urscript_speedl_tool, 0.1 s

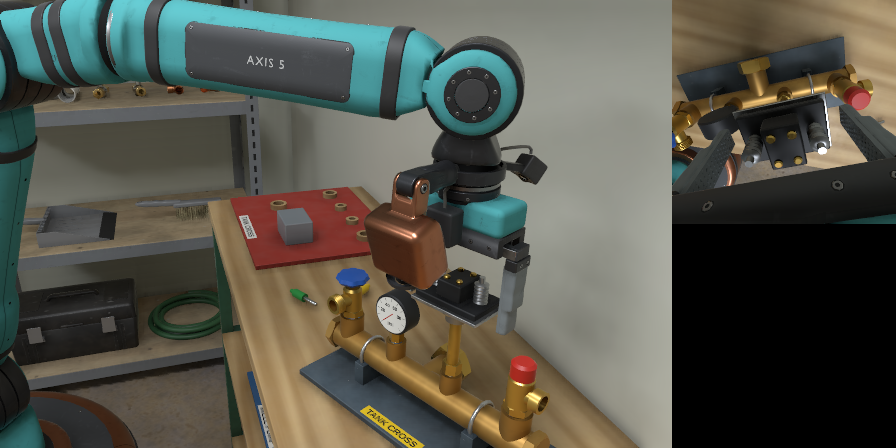R 129 312 541, 0 100 0, 67 0 -74, 110. Camera 494, 0 39 92, 100 0 0

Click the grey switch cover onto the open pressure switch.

speedl(in_tool([-0.002, 0.002, -0.041, 0.00, 0.00, 0.00]), a=5)
rq_move(1)
